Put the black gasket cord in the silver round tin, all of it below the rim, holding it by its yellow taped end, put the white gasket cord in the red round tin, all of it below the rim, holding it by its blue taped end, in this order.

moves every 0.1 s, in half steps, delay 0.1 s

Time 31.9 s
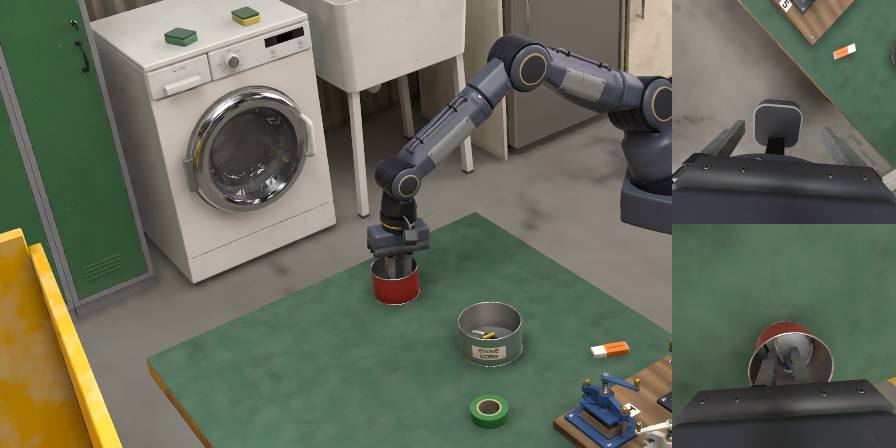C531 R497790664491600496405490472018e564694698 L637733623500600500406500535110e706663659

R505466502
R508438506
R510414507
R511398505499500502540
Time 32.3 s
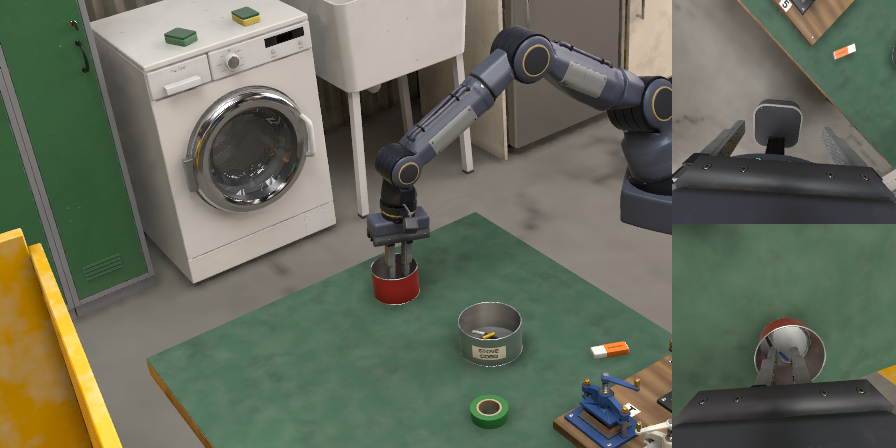C531 R498779664491599496405490472018e567689700 L637733623500600500406500535110e706663659

R512392503500500500540
R513392506500500500540
R511396505500500500540
R511406505500500500540
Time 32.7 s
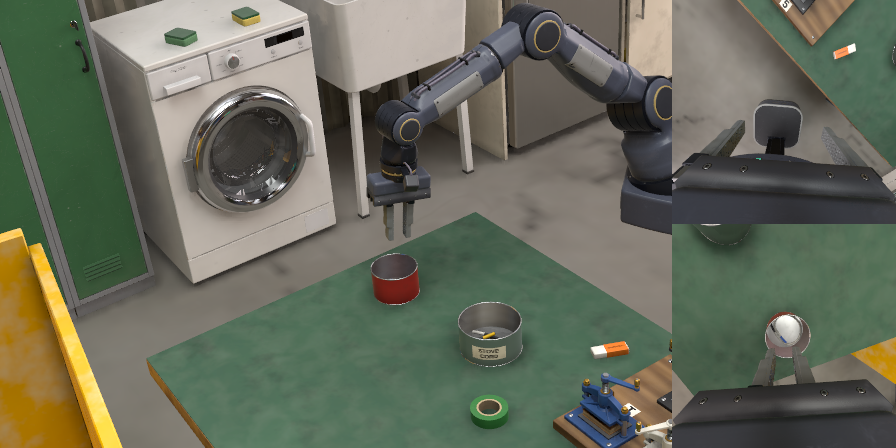C531 R500758665490599495405489472038e573680704 L637733623500600500406500535110e706663659

R509416504500500500532
R507446503
R504474502
hold
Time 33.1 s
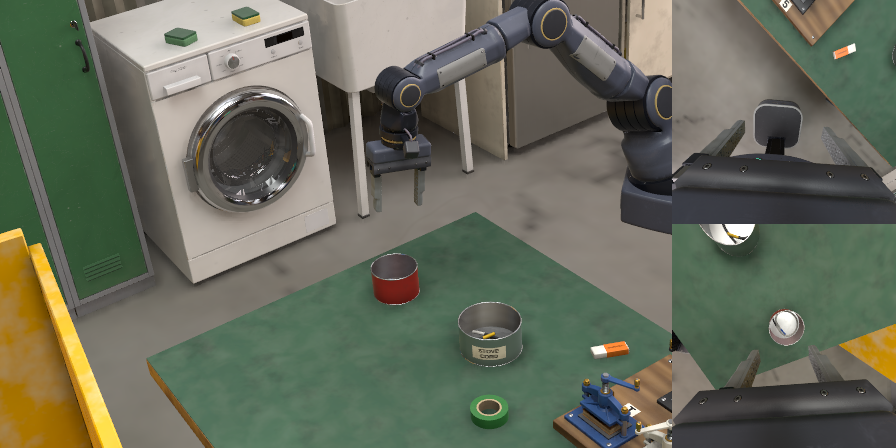C531 R501746666490599495405489472070e575678706 L637733623500600500406500535110e706663659

hold
hold
hold
hold
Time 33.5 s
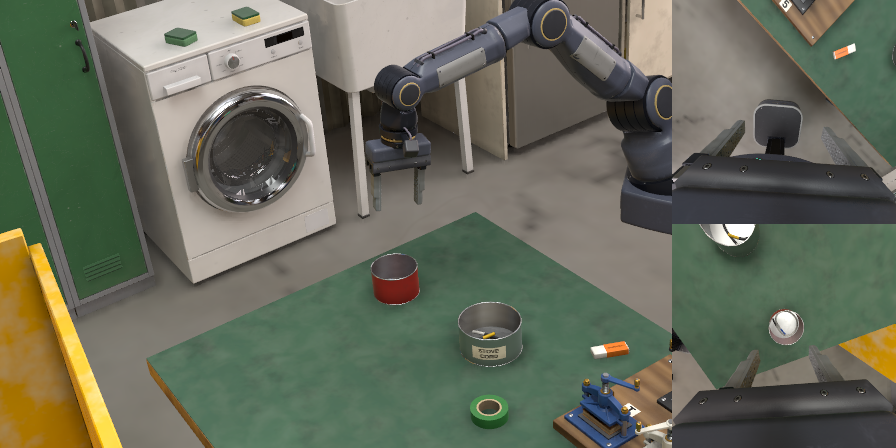C531 R501746665490599496405489472070e575678705 L637733623500600500406500535110e706663659

hold
hold
hold
hold
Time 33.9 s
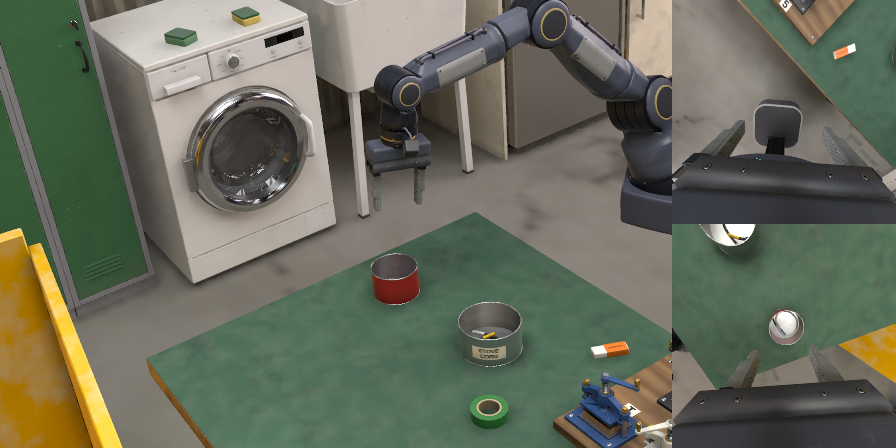C531 R501746665490599496405489472070e575678705 L637733623500600500406500535110e706663659

done
